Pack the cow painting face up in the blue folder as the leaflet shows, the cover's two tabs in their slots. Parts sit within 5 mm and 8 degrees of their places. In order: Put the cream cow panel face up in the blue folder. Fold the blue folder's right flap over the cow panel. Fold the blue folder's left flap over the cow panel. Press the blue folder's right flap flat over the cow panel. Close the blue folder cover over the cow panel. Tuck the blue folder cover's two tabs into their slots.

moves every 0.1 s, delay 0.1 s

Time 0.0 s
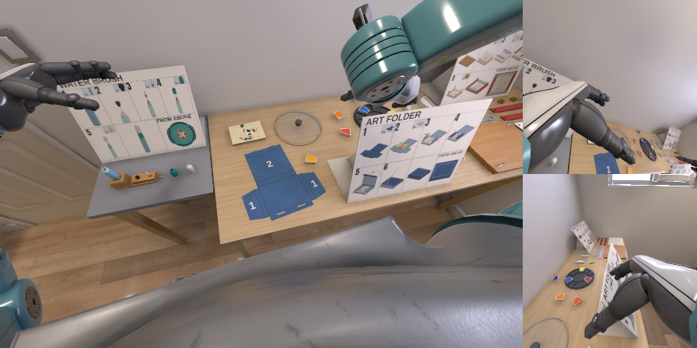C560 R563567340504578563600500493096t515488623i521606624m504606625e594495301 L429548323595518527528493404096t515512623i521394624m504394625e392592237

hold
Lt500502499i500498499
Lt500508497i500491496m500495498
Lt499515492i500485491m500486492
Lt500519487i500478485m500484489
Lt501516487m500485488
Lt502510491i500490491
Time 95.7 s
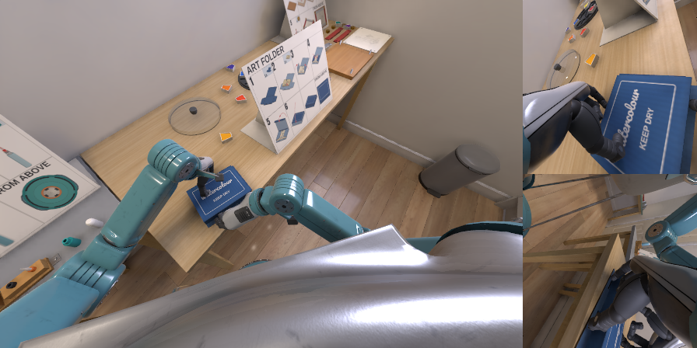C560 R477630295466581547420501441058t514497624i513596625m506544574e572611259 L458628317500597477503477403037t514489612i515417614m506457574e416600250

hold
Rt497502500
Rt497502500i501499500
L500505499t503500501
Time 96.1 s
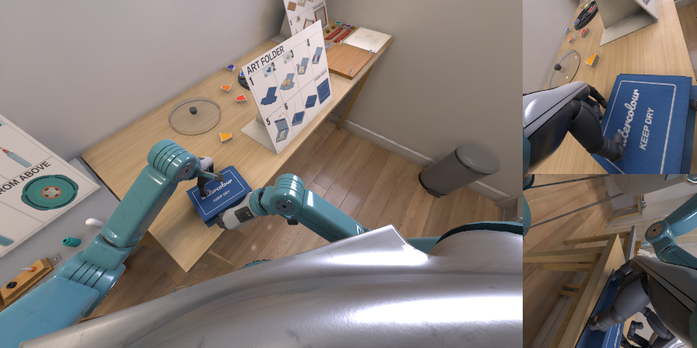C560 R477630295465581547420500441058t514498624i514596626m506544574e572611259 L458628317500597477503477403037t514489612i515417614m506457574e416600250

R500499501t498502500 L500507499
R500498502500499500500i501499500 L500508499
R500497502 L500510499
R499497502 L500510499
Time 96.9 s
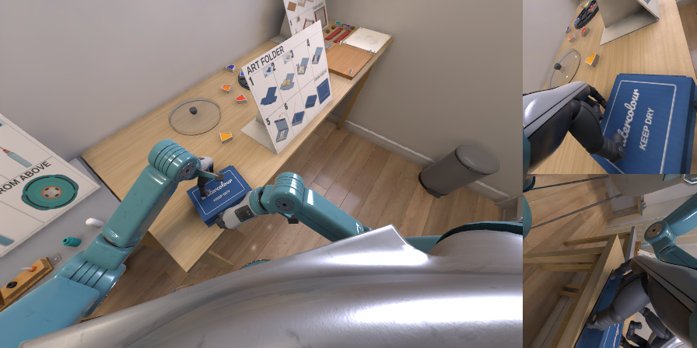C560 R478630295466582547420500440058t518498624i517596625m506544574e572611261 L458629317500597477504477403037t514489612i515417615m506457574e416601250

R497498504t492502500i497498500
R497499505 Lt504499502
R496499505t491502500i496498500 Lt504498502
R496500505 Li500501499
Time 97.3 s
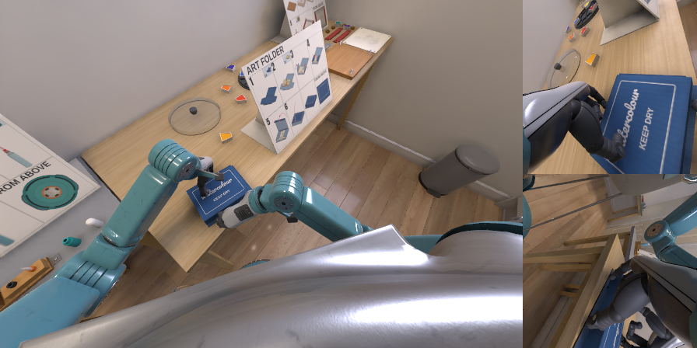C560 R477630296465582546420500440058t517497625i517596625m506544574e572611261 L458629317500597477504477403037t514489612i515417615m506457574e416601251

R496500506t491503499i496498500
R497500505
Rt492503499i497499500
R498500503 Li501501500
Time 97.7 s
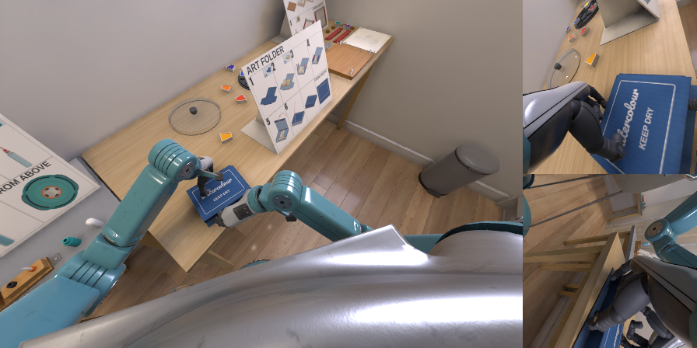C560 R476630296465581546420500440057t514498624i515595625m506544574e571611262 L458629317500597477504477403037t514489612i514417614m506457574e416601251

R499500502 L500509498t504498501
R500500501 L500508498
R501500500501500500500t495502500 L500506498
R501499500 L501505498t503497501
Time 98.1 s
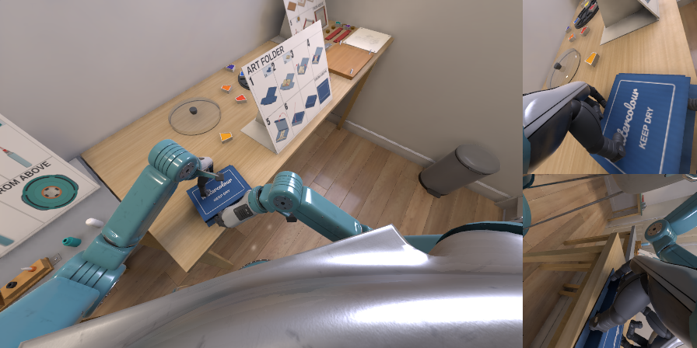C560 R477630296465581547420500440057t513498624i513595625m506544574e572611261 L458629317500597477504477403037t515489612i515417614m506457574e416601250

R500499500i500499500
Rt497501500i501500500 L501505499
Rt498501500
Rt498500500i501501500 Li501502500
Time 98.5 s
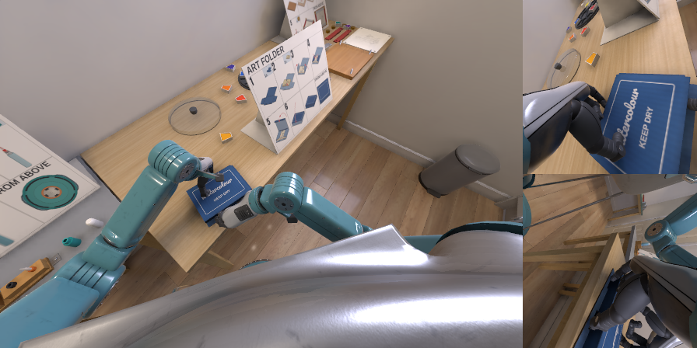C560 R477630296465581547420501440056t512499624i513595625m506544574e572611261 L458629317500597477504477403036t515488612i515416614m506457574e416601250

Rt499500500i502501500 Li501503500
R500500501500499500500i501501500
R501500501500498500500 L501504499500499499500i500503500
R502501501t499500500 L501503499
R501501501t500499500
